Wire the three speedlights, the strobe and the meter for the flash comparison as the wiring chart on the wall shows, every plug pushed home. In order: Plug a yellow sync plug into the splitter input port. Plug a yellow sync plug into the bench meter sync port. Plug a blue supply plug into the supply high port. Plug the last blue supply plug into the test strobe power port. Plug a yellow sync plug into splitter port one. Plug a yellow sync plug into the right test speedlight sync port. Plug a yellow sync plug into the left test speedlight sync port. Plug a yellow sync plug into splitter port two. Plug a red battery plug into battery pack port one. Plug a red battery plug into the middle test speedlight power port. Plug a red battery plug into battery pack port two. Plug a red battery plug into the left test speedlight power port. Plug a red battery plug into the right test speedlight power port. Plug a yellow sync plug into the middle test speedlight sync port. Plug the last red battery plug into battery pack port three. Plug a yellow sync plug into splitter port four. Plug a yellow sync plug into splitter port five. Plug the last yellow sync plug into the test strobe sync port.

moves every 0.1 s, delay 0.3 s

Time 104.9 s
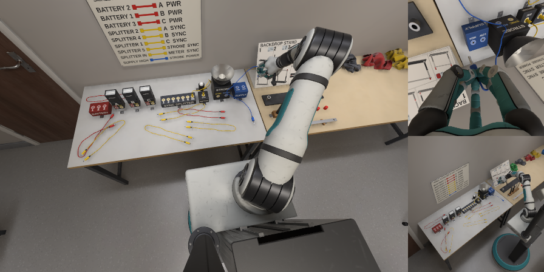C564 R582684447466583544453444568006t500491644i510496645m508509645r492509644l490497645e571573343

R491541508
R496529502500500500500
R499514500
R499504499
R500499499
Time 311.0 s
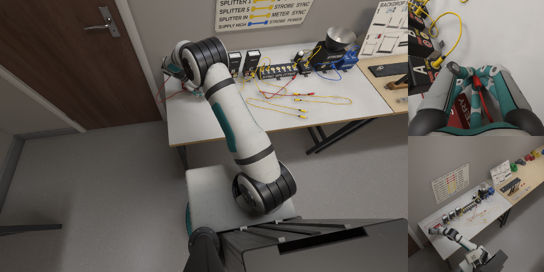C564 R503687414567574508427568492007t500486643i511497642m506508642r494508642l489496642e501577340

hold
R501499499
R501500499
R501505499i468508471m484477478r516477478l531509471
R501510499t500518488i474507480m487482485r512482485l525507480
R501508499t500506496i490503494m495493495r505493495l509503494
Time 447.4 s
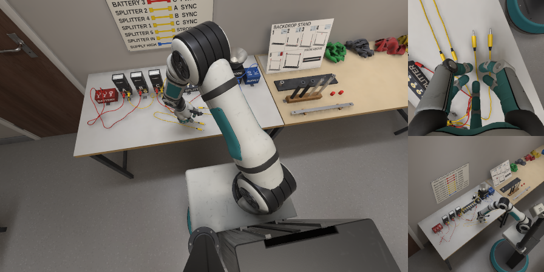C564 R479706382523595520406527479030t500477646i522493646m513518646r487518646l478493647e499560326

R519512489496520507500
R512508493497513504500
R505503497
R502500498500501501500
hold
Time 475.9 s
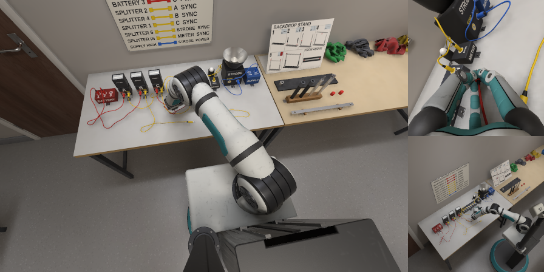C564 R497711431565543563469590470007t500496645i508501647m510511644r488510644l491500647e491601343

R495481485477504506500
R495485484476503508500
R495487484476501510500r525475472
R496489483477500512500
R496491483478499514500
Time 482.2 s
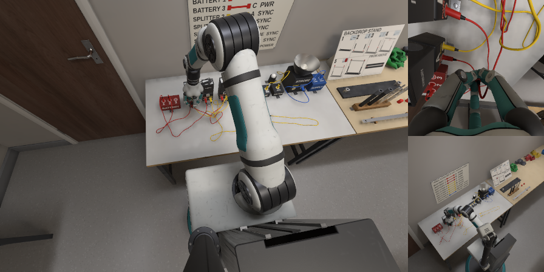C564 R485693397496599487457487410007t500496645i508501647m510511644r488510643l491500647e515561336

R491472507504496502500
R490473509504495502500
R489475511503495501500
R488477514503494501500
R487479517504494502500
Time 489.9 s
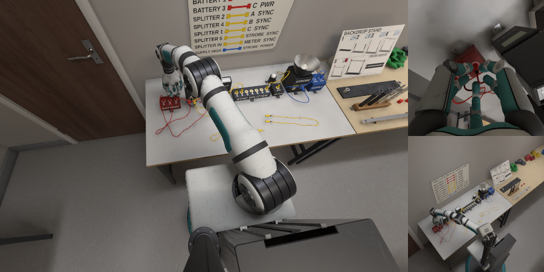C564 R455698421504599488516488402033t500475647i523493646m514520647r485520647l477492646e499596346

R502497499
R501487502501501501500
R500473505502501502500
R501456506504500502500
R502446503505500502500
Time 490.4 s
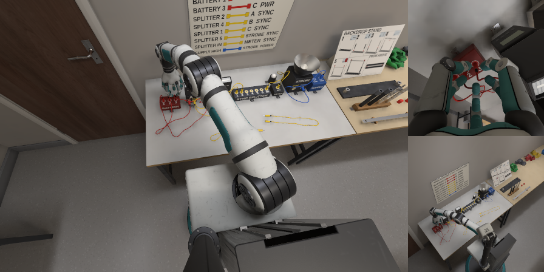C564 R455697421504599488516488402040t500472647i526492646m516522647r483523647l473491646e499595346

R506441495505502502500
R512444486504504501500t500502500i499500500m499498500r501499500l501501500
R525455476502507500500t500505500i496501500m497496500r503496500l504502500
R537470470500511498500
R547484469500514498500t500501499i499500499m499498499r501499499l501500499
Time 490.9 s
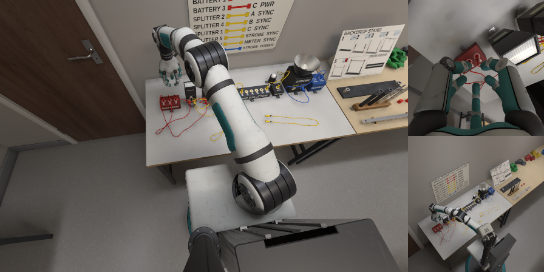C564 R456675423500600495515495401040t500472647i527492646m516522647r483523647l473491646e503578341

R552493472501515498500t500505498i494502497m496494497r504495497l506502497
R555498474501517498500t500501500i499500500m500499500r501499500l501500500
R556501476502518498500m499499500r500499500
R557504477503519498500t500503499i496501499m497496498r503496498l504501499
R557505477504520498500t500499501i500500501m501502501r500500501l500500501
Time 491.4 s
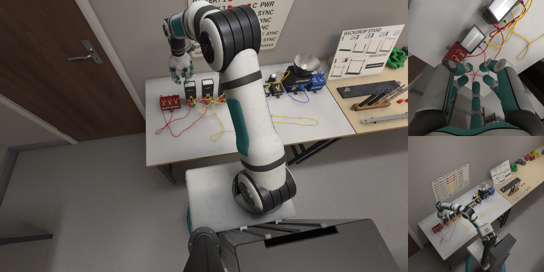C564 R475661409501600498494499400030t500477646i523493645m513518646r486519646l477493645e514553328

R557507478504521499500
R556508479504521500500t500498501
R556510479505522500500
R556512479505523500500
R556513480505523500500
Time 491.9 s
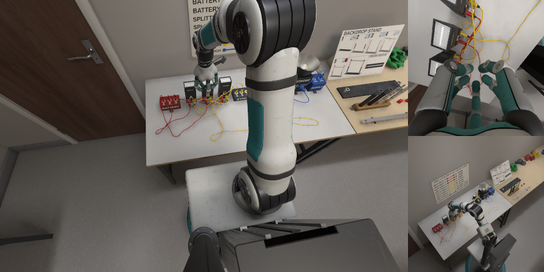C564 R502663399504600503463504407026t500478646i520493646m512516645r488517645l479493646e527540316

R555515480505523500500
R555517480505523500500
R554518481504523501500
R553520482503524501500
R553523482502523501500
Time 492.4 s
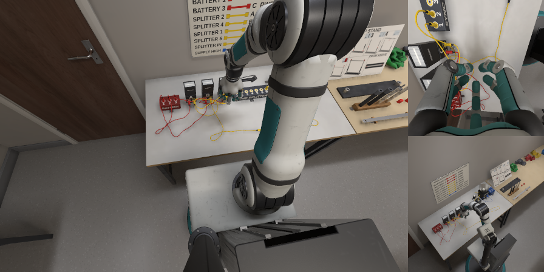C564 R532669389505599510428511432029t500477647i521493647m513518647r487518647l478493647e538535309

R551526482502522500500
R549529482501521500500
R545535483499519501500
R540540485498517502500
R531547489495513502500
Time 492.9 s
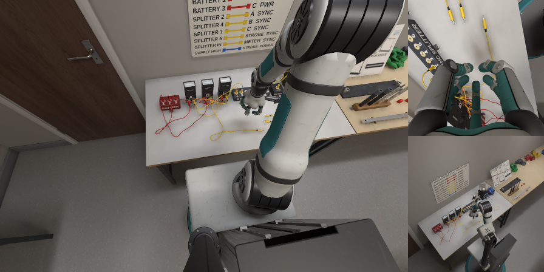C564 R563682378508599513405512473029t500477647i521493647m513518647r487518647l478493647e548537312

R522551492493508502500
R513544495494503501500
R506532497496501501500
R501516498
R499505499
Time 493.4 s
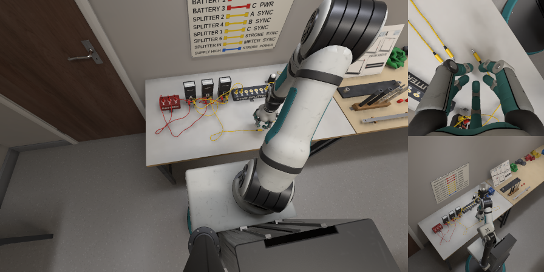C564 R581705371507600504400507499029t500477647i521493647m513518647r487518647l478493647e562551328

hold
hold
hold
hold
hold
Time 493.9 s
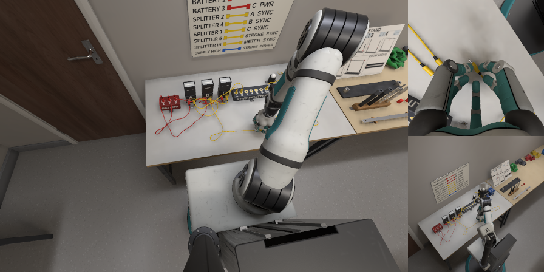C564 R583714370506600500400506500029t500477647i521493647m513518647r487518647l478493647e565558334

R499499500
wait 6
R503506500499502500500
R505513500499504500500
R504514500
R501511499
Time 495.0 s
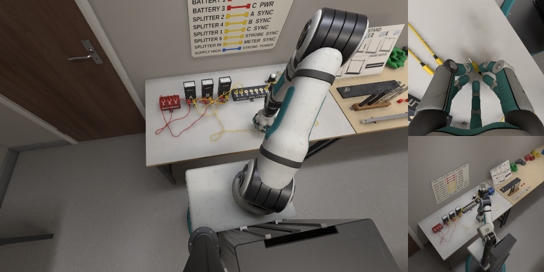C564 R582714371506600501400506499029t500477647i521493647m513518647r487518647l478493647e565558334

R501508499
R502506499t500502500i498501500m499498500r501499500l502500500
R502503499t500502499i498501499m499498499r501498499l502500499
R502501499500500499500t500502499i498501499m498498499l502501499
R500500498500500496500i498501499r501498499l502501499
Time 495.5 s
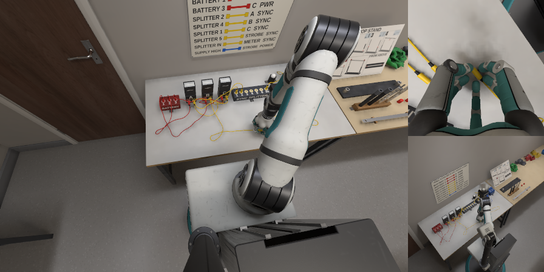C564 R584721371506600499400506503029t500477647i521493647m513518647r487518647l478493647e567563337

R499498499500500492500t500501500
R498498499500500490500
R497498499500500489500
R497498499499500487500
R497498500500500485500
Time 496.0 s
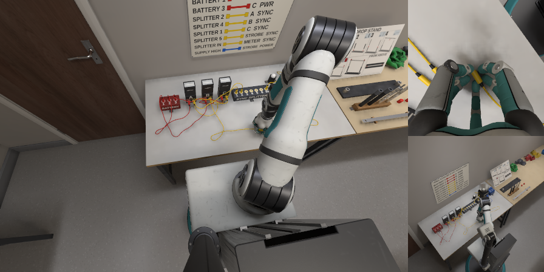C564 R585722371510599499401510503025t500479646i519494646m512517646r488516646l481494646e565563339

R497498500500500483500
R497498500500501480500
R496498500500501477500
R495498500500500477500
R496498500500500480500
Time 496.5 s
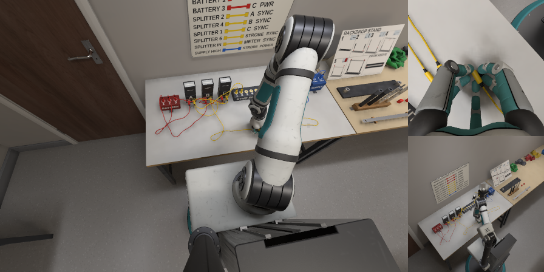C564 R584721371536593498407536502025t500480646i519494646m512516646r488516646l481494646e555565342

R498498500500500488500
Rm499499500
hold
R501500498
Rt500504498i495501498m496495497r504495498l505502498
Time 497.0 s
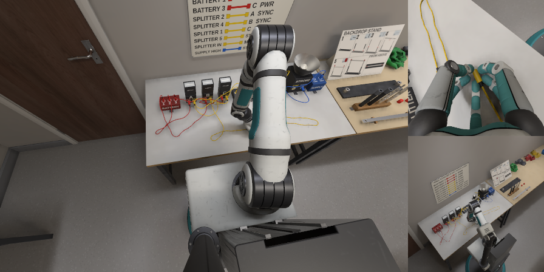C564 R583719371566575498425566503024t500480646i519494646m512517646r488516646l481494646e542573349

Rt500514493i482506489m488484488r512484489l518506489
Rt500523485i470510477m481474476r520474476l530510477
Rt500524483i469510473m478473471r522473471l531510473
Rt500520485i473509476m480476474r521476473l527510476
Rt500518486m480477475
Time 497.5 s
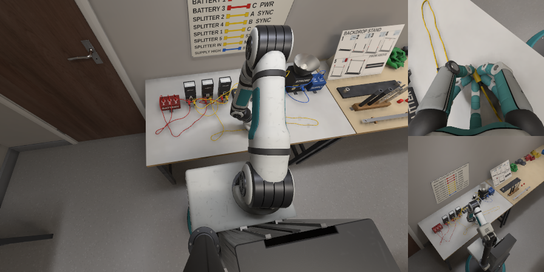C564 R583719371566575498425566503014t500485644i513496643m510511644r490511644l487496643e541573349

R500498499i473509476r521477474l526510477
R501492499
R501485499
R501482500
R500483500
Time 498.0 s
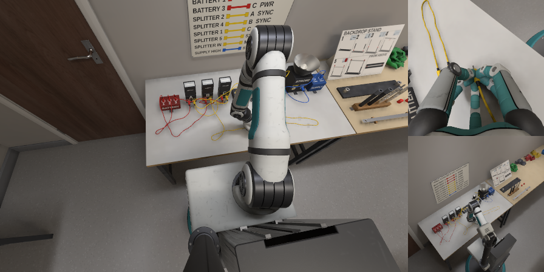C564 R583719371566575498425566503007t500490641i510497641m509508642r491508642l491496640e541573349

R500490499
hold
hold
Rm479478475l526511477
hold
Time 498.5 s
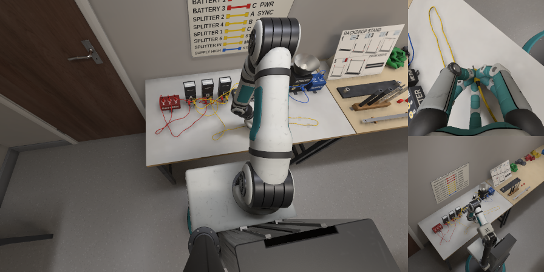C564 R583712371566575498425566503007t500490641i510497641m509508642r491508642l491496640e541567345

R501498500
R501496502501503501500
R500493507504507503500
R500488516508514507500
R499484524512520510500
R499483529514522512500
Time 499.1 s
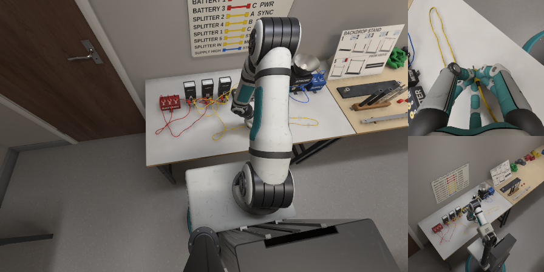C564 R583712371566575497425566504007t500490641i510497641m509508642r491508642l491497640e542566345

R499486531515523513500
R500487532515523514500
R500488533515522514500t500517487i472509475m478478475r522477474l526512476
R499489534515521515500
R498491534515521515500t500519486i472509476m480476474r521475473l527509476
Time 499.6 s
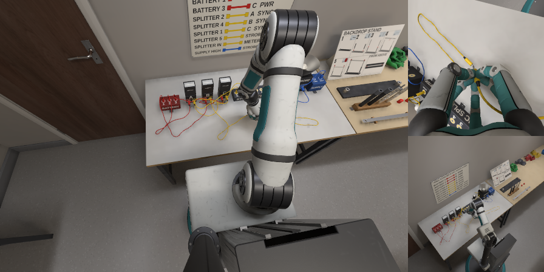C564 R582705384550587495423547543007t500490641i510497641m509509642r491508642l491497640e547560340

R499492535515521515500
R499493536515521515500
R499493537516521515500
R498494537516521515500
R498496538516521515500
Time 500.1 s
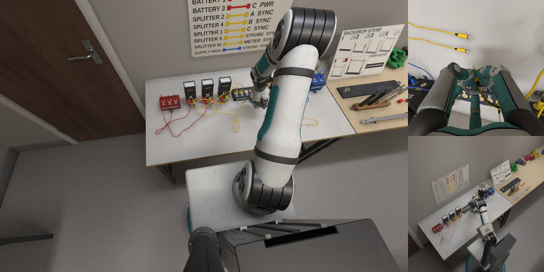C564 R580700401527596503438515577007t500490641i510497641m509508642r491508642l491497640e553559338

R498498539516521514500
R497502541516521513500
R496506541515519511500
R497513530510512507500
R498517516506506504500
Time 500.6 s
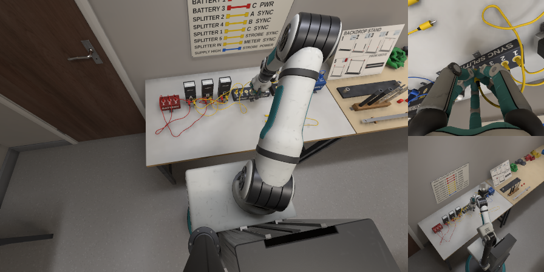C564 R579698422506597525474478594007t500490642i510497641m509508642r491508642l491496640e558563340

R499511505
R499503500
R499499499
hold
hold
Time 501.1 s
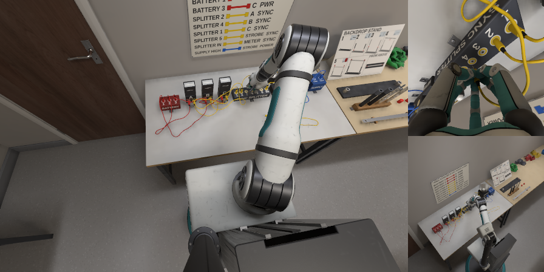C564 R577704439501591541501459591007t500490642i510496641m509508642r491508642l491496640e560572345

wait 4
R500502499
R500505500
R500506500
R500505499
R500504499500500501500
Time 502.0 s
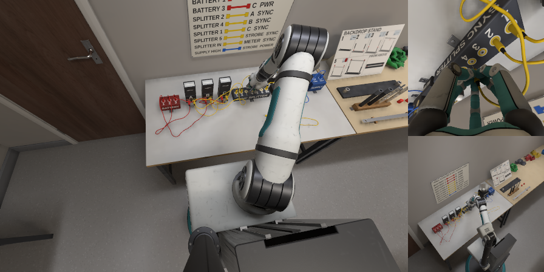C564 R577704439500591542501458591007t500490642i510496641m509508642r491508642l491496640e560572346

R500503499
R501503499500500500500
R500503499
R500502499
hold
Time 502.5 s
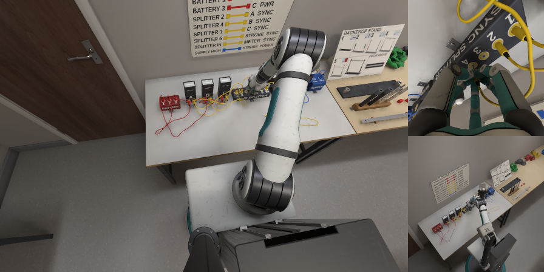C564 R577707439500591541501459591007t500490642i510496641m509508642r491508642l491496640e560574347

hold
R500504499
R500508499
R500510499
R500510499
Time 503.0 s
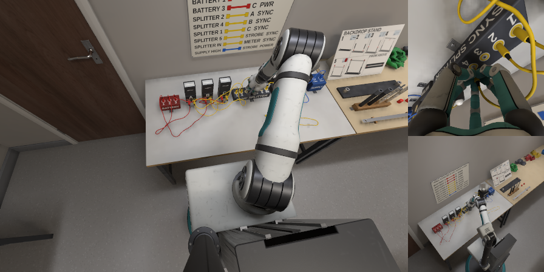C564 R577708439500591541501459591007t500490642i510497641m509508642r491508642l491496640e560575347

R500512499
R500514499
R500511499
R500510499
R500505499
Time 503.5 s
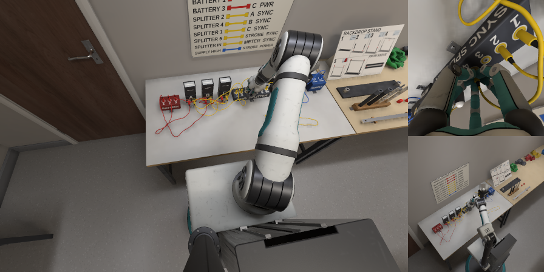C564 R577710440500591542501458591007t500490642i510497641m509508642r491508642l491497640e561577349

R500501499
R500498499
R501496499
R501496499
hold
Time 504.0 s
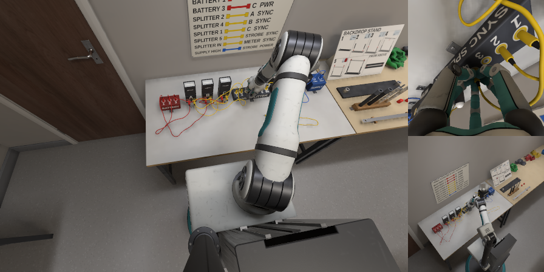C564 R577711439500591542501458591007t500490642i510497641m509508642r491508642l491497640e561577348

R500496499
hold
hold
R501500499
R501503499t500520485r521476473
R500503499t500513491i480507484m484483483r516482483l520507485
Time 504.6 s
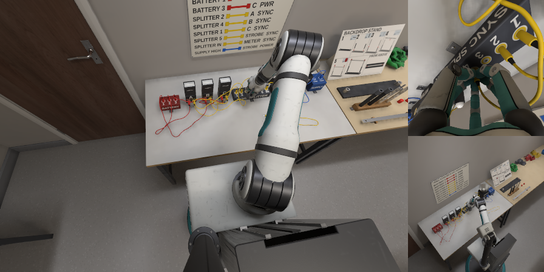C564 R577710439500591541501459591007t500489642i510496641m509508642r491508642l491496641e561576348

R500503499t500499500i497501498m495498497r505498497l502501499
Rt500488504i511497505m504510504r496510504l488497505
Rt500486505i514496506m505512505r494512505l486496506
Rt500488504i515496506m506512505r494512504l485496506
Ri507498502m505509503r497505502l494498502
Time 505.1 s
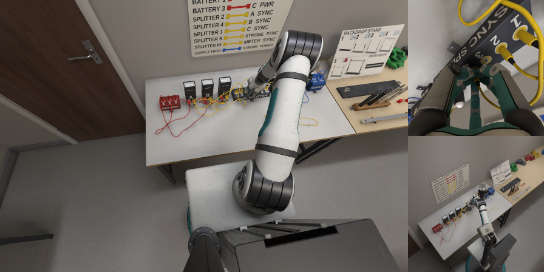C564 R577711440500591542501458591010t500488642i511496642m510509642r491509643l490496641e561577348

Rt500492504i501500500m503506502
Rt500491504
R500501497t500490505m501502501r500499500l501500500
R500500497t500489505m501500500
Rt500488505m500499500
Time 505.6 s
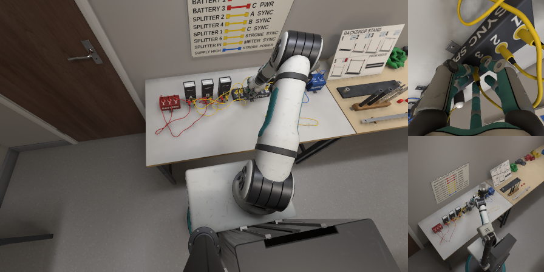C564 R577711440500591542501458591032t500481644i524492647m515522647r485520647l476492647e561577348

R499501497m499499499
R499500497t500488504m499499499
R499499497m499499499
R499497497
R499494497t500491503m499499500
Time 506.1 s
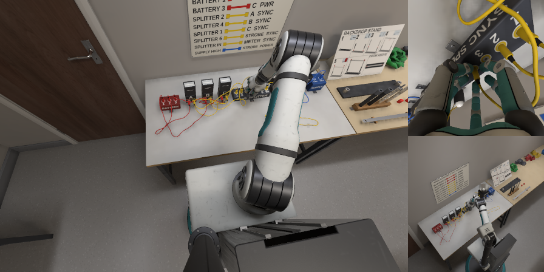C564 R577710440500591542501458591033t500478646i523493647m515521647r485520647l477492647e561576348

R500489498
R500485499t500495501i501499500m501501500r499501500l498500500
R500481499t500501498i503499500m503504500r498503500l496499500
R499481499t500504497m503506500
R499487499t500505498m503506500
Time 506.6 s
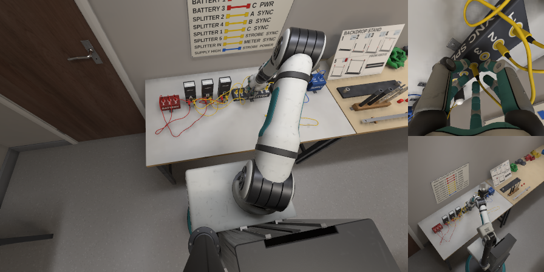C564 R577708439500591541501459591038t500468649i523493647m514519647r485520647l477492647e560574347

R500495499t500503499m503505500
hold
hold
hold
R500487496m500501501
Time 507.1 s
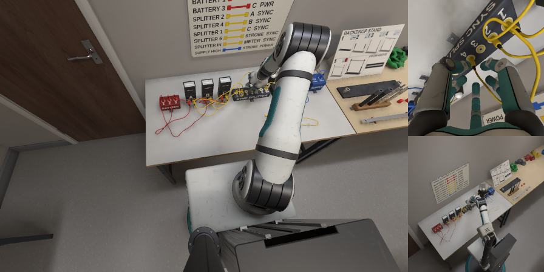C564 R577701439500591541501459591041t500471647i526492647m517524646r484522647l473491647e560570345

R500476491500501501500m500500501
R503470485499506503500m499500501
R505473480497512505500t500502500i498501500r502498500l502501500
R509484478495518508500t500505500i496501500m497496500r503496500l505502500
R512497476494523510500t500505500m497495500
R514506476493525510500m497495500l503501500
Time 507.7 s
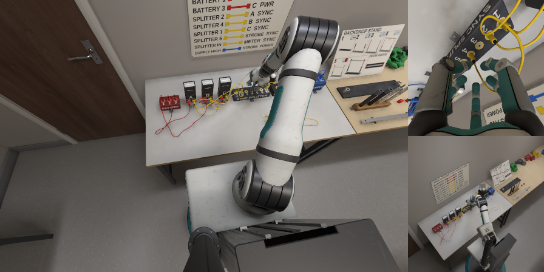C564 R578693436500591541505459591042t500472647i526492647m518525647r483522647l473491647e559564340

R515508476493526510500t500504499i494502498m497495498r504495498l505501498
R515510476493526509500t500501500i499500500m499498500r500500499l501500500
R515511476492526508500m500499500
R514513476492526508500t500499500
R514514477492526507500t500499500
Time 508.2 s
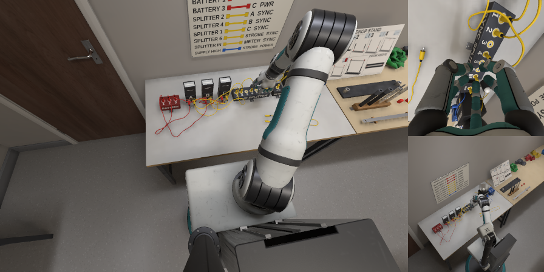C564 R583691425499595532543471586031t500477647i522493647m514520647r486519647l478493647e562559336

R514515477492527506500
R514517477492527506500
R514518478491527505500
R514519479491526505500
R513522479491526504500
